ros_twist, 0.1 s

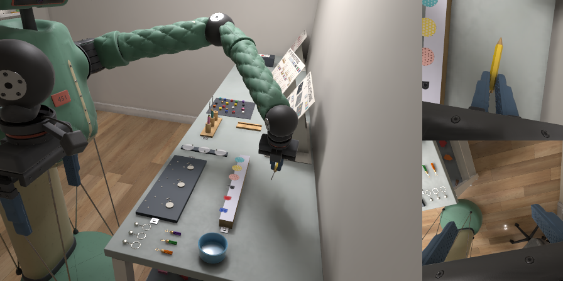R 508 -540 1190, 0 0 -100, 0 -100 0, 110. L 875 0 983, 5 36 -93, 99 -13 1, 10. Base. Camera 834 -859 1526, -18 86 -48, 97 23 4

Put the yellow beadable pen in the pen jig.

right_twist: {linear: {x: 0.000, y: 0.000, z: 0.000}, angular: {x: 0.00, y: 0.00, z: 0.00}}
right_gripper: {position: 0.110}
left_twist: {linear: {x: -0.112, y: 0.198, z: 0.032}, angular: {x: -0.74, y: 0.06, z: 0.10}}
left_gripper: {position: 0.006}
cmd_vel: {linear: {x: 0.000, y: 0.000}, angular: {z: 0.00}}
